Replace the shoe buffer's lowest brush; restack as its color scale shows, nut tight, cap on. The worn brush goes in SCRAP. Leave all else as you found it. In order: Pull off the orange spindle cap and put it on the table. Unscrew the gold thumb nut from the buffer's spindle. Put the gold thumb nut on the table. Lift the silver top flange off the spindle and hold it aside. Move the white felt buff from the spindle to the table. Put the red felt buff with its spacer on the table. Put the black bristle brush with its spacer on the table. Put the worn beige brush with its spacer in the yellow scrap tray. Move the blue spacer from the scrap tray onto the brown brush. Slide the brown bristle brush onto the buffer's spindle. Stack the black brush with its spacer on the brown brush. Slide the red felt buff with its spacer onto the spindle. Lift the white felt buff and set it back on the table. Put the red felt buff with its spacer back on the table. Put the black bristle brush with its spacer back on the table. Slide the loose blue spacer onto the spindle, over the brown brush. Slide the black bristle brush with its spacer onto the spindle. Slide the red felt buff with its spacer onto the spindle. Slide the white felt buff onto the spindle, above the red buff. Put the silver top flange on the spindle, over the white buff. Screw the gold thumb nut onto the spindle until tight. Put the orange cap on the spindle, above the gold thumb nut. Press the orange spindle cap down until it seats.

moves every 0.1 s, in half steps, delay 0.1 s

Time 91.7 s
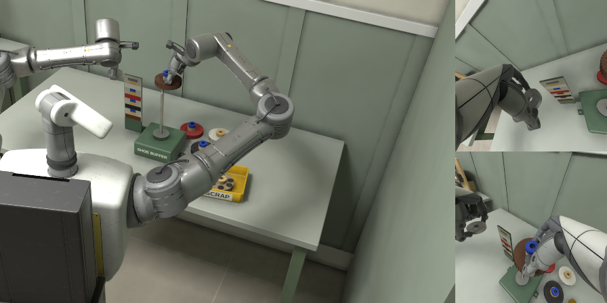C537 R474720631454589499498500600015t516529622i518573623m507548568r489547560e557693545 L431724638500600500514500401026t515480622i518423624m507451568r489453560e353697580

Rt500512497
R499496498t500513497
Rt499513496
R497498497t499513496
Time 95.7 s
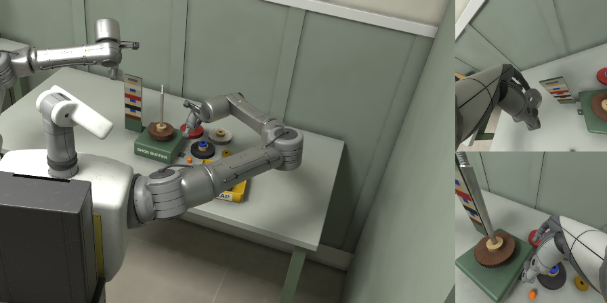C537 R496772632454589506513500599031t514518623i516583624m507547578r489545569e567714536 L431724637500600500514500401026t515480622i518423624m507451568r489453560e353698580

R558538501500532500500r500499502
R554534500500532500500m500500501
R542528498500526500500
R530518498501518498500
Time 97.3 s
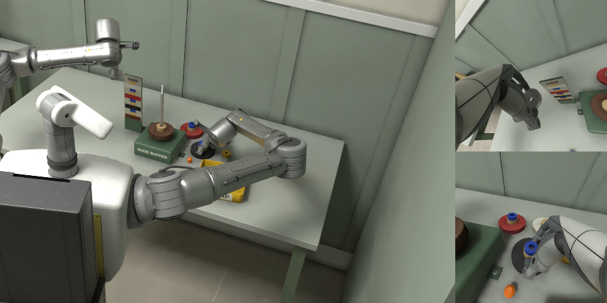C537 R512791632458589519541500591020t515524622i517574624m507547580r489543572e570718531 L431724637500600500514500401026t515479622i517422624m507451568r489453560e353698580

Rt501504500i501495500
Rt500502500i500497499
Rt501508498i501493496m500500497r500500497
Rt501513496i502488494
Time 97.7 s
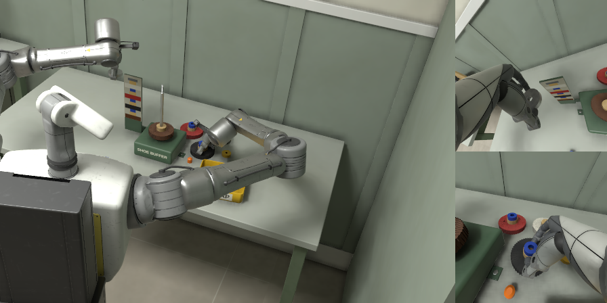C537 R512791632458589519541500591017t516526622i518572624m507547580r489543571e570718531 L431724637500600500514500401026t515479622i517422624m507451568r489453560e353698580

Rt501514496i502487494m500500496r500500497
Rt501514497m500500497r500500497
R499492498t501514497i502487496m500500497r500500497
R497476497t501513497m500500497r500500497
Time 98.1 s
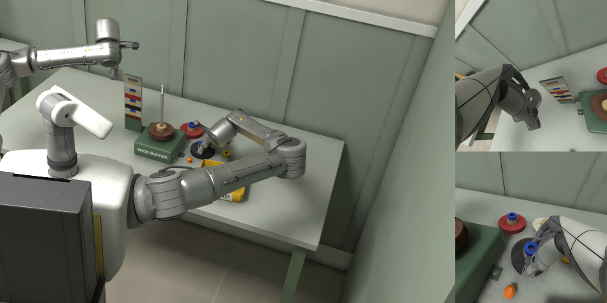C537 R512791632458589519541500591015t516527622i518571623m507547576r489543567e570718531 L431724637500600500514500401026t515479622i517422624m507451568r489453560e353698580

R497456497t501513497m500500497r500500497
R492430498500494500500t501513497i502487495m500500497r500501497
R486410498500488500500t501513497m500500497r500501497
R484400499500484500500t501513497m500500497r500501497
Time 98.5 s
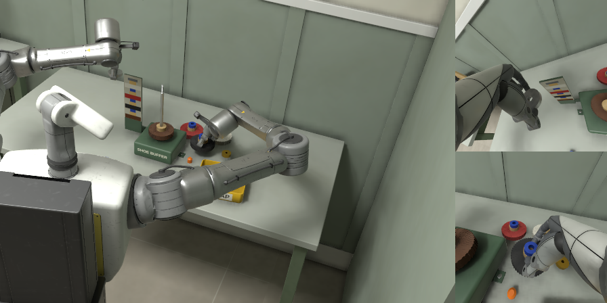C537 R511779632457589518538500592015t516527622i518571624m507547572r489544563e571714530 L431724637500600500514500401026t515479622i517422624m507451568r489453560e353698580

R479398500500482500500t501513497m500501497r500501498
R479398500500482500500t501513497
R479398500500480500500t501513497r500502499
R479398500500480500500t501513497m500501499
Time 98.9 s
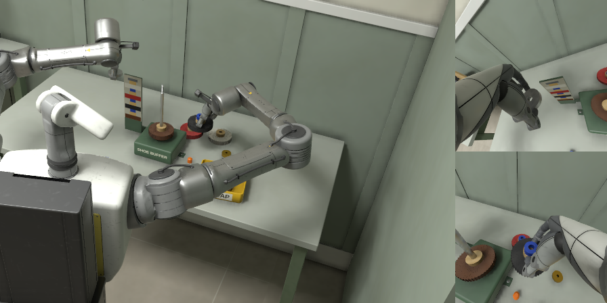C537 R507758632456589512526500597016t516527622i518571624m507548569r489545561e571706529 L431724637500600500514500401026t515479622i517422624m507451568r489453560e353698580

R480400498500482500500t501513497e491476510
R480400498500482500500t501513497e487474515
R477398499500480500500t501513497e484478520
R471402500499480502500t501513496e480480525
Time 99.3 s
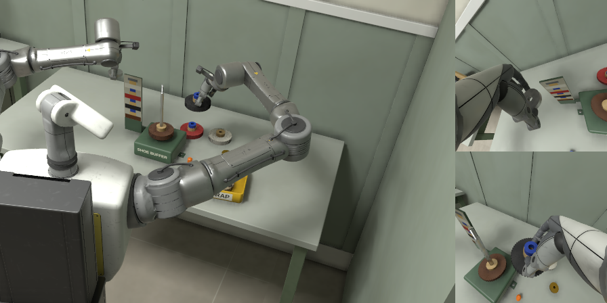C537 R503736632455589506511500599016t516527622i518571624m507549568r489547560e570700530 L431724637500600500514500401026t515479622i517422624m507451568r489453560e353697580

R461410499498482501500t501513496e473480534
R439430496500486500500t501513497
R416456496500492500500t500513497
R406482495500496500500t500513497
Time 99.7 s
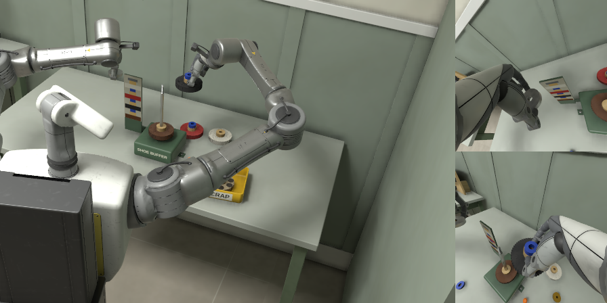C537 R492719632454589499499500600016t516527622i518571624m507549568r489547560e565695536 L431724637500600500514500401026t515479622i517422624m507451568r489453560e353698580

R406500495t501513497
R425504494t501513497
R445502494t500513497
R472500496t500513497
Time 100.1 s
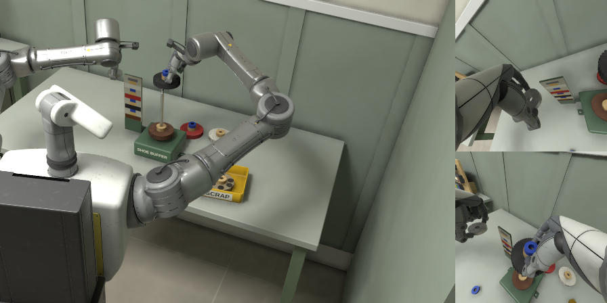C537 R474719631454589498498501600016t516527622i518571624m507549568r489547560e557693544 L431724638500600500514500401026t515479622i517422624m507451568r489453560e353697580

R490498497t500513497
Rt500513496
Rt500513496
Rt500513496
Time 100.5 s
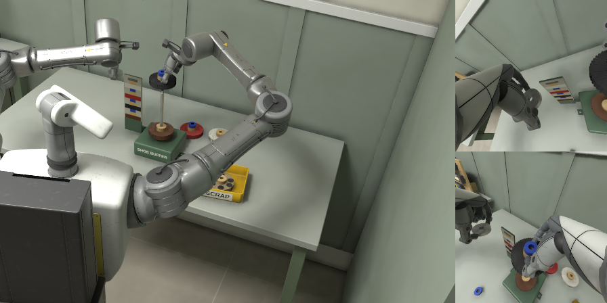C537 R472719631454589499498501600016t516527622i518571624m507549568r489547560e556692545 L431724637500600500514500401026t515479622i517422624m507451568r489453560e353697580

R499498498t500513497
R501502498t500513497
R501512498t500513497
R499524498t500513497
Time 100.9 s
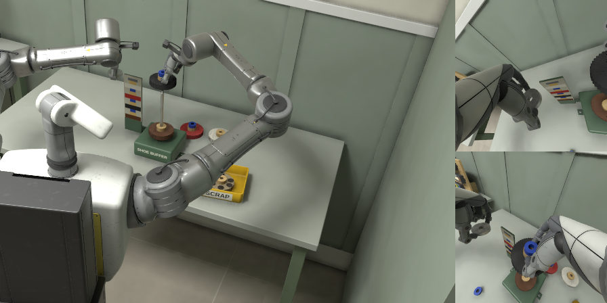C537 R472720631454589499498500600016t516527622i518571624m507549568r489547560e556693545 L431724637500600500514500401026t515479622i517422624m507451568r489453560e353697580

R497540497t500513497
R499552498t500513497
R499564498t500513497
R499576498t500513496e503530505
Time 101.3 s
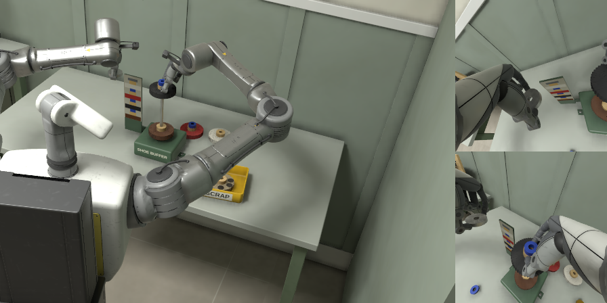C537 R472730631454589499498500600016t516527622i518571623m507549568r489547560e557696545 L431724637500600500514500401026t515479622i517422624m507451568r489453560e353698580

R499586498t500513496e503534505
R499590498t500513497e503538505
R499588498t500513497
R501578496t500513497
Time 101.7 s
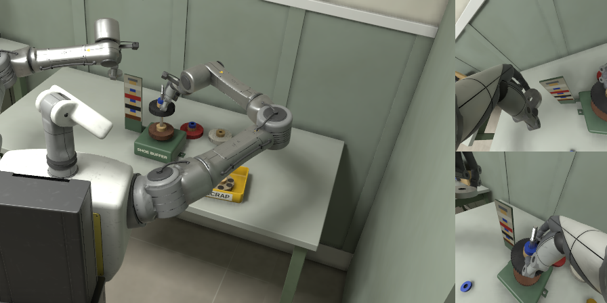C537 R472749631454589499498501600016t516527622i518571624m507549568r489547560e559703545 L431724637500600500514500401026t515479622i517422624m507451568r489453560e353698580

R501556496t500513497
R499534498t500513497
R499516498t500513497
Rt500513496
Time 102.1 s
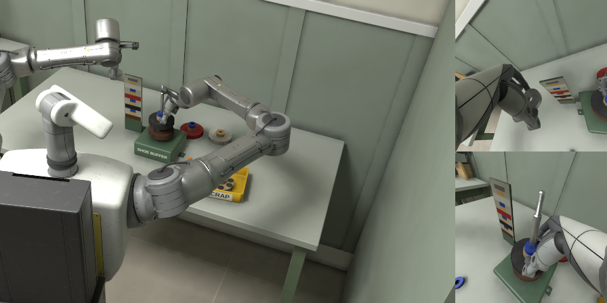C537 R472761631454589498498501600016t516527622i518571624m507549568r489547560e559709546 L431724637500600500514500401026t515479622i517422624m507451568r489453560e353697580

Rt500513496
Rt500513496
Rt500510497i502490496
R501498498t500503499i501496499
Rt500499500i500501500
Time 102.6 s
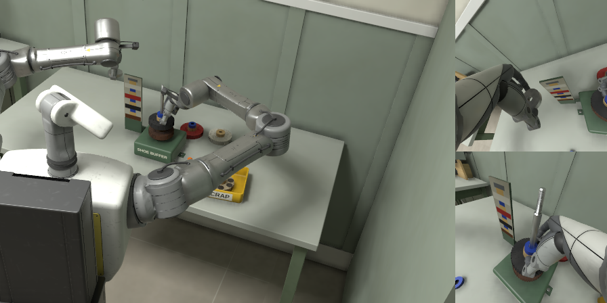C537 R472761631454589499498501600016t516527622i518571624m507549568r489547560e559709546 L431724637500600500514500401026t515479622i517422624m507451568r489453560e353697580

hold
Rt500499500
R499498498i500501500
R501496496t500497500i500503500
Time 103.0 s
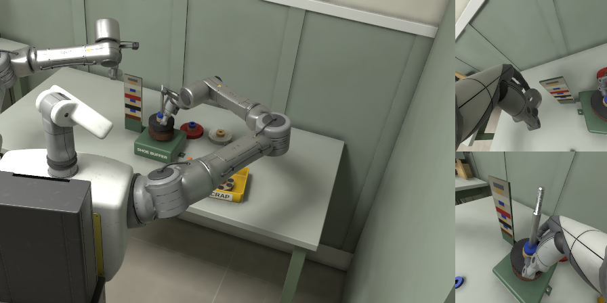C537 R472761631454589499498501600019t516525622i518573624m507549568r489547560e559710546 L431724637500600500514500401026t515479622i517422624m507451568r489453560e353697580

R518490497t499494500i499508499m500499504r500499503
R540482499t499492502i499509500m500499506r500499506
R565482505500502500500t499495501m500500506r500499506
R577490515500506500500t500498500m500500507r500499506
